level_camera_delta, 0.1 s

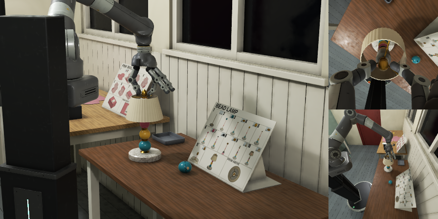R -92 430 2230, 0 100 0, 92 0 -39, 31, tips 0 -29 175, 30 124 157, 0 26 178, -30 125 157. Base. Camera 749, 0 23 97, 100 0 0

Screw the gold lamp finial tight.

R500499500500447500501t500500500i500500501m500500500r500500500 B500500500
